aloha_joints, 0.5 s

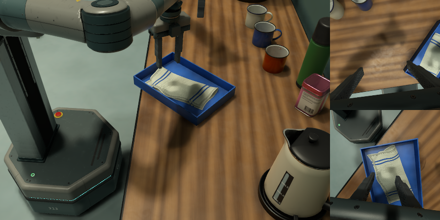R joints 101 31 -104 109 -83 81 -47, 561 -128 916, -2 -2 -100, 84 54 -3, 60. L joints 93 26 -82 86 92 -100 60, 665 128 996, 0 0 -100, 0 -100 0, 128. Torso joints 657. Camera 633 -1077 1624, -6 71 -70, 100 8 0
[1.629, 0.459, -1.432, 1.505, 1.611, -1.738, 1.055, 1.00, 1.757, 0.549, -1.812, 1.895, -1.451, 1.408, -0.826, 0.47, 0.657]

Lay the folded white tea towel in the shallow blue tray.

[1.629, 0.459, -1.432, 1.505, 1.610, -1.738, 1.054, 1.00, 1.762, 0.561, -1.804, 1.917, -1.462, 1.395, -0.812, 0.47, 0.657]
